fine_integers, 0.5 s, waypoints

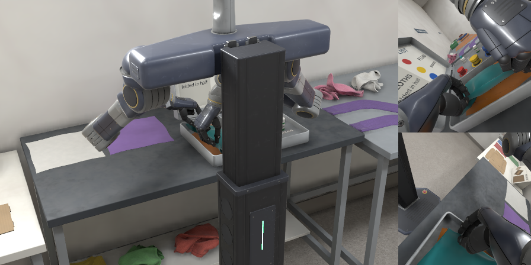R 307 -97 66, 0 -25 -97, -1 97 -25, 0, tips 16 34 124, 23 50 124, 6 47 125, -10 43 56, -22 42 51. L 468 -98 66, 0 -26 -97, 0 97 -26, 0, tips 17 -51 120, 24 -62 125, 5 -61 123, -10 -43 56, -22 -42 51. Base. Camera -1145 629 924, 81 -38 -45, -44 -90 -3
30719,-9743,6624,86,-31118,4021,0,1554,3445,12397,2307,4978,12406,584,4678,12543,-1008,4267,5580,-2168,4159,5100,46774,-9825,6609,42,-31116,4066,0,1721,-5062,11999,2394,-6226,12459,545,-6057,12312,-1018,-4287,5623,-2193,-4167,5080,0,0,0

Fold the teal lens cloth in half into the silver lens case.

30740,-9458,6161,87,-31088,4151,0,1734,5211,11787,2132,4422,12215,511,3849,12037,-1046,4223,5583,-2127,4157,5104,46823,-9416,6206,27,-31191,4083,0,1683,-5644,11735,2259,-5634,12261,547,-5819,12209,-1032,-4294,5536,-2136,-4116,5118,-1,15,4
